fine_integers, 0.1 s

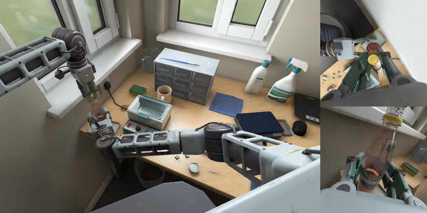R 688 58 107, 96 9 -26, 9 -100 0, 58. L 692 58 245, 0 1 -100, 91 42 0, 29. Camera 101 -28 733, 63 -24 -73, -36 -93 0
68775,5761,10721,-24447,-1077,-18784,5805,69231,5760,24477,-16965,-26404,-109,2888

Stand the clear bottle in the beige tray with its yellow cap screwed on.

68743,5714,10351,-24502,-1090,-18726,5433,69276,5806,24014,-16968,-26394,-107,2064
